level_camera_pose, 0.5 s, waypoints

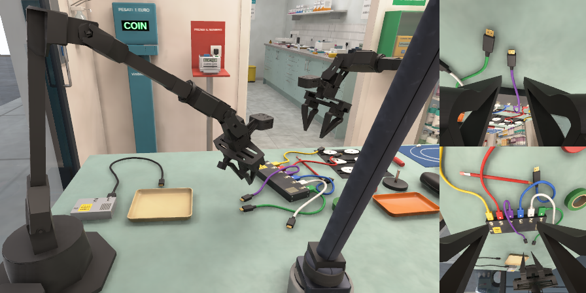R 277 281 804, -33 93 -15, 41 0 -91, 66. L 73 359 657, 31 91 26, -58 -4 82, 30. Camera 426, 1 38 92, 100 -1 0
R569570451467593485541500409066 L518590414531591526442496582030

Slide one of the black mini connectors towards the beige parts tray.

R569570451467593485541500409065 L519602413531591527438497579027
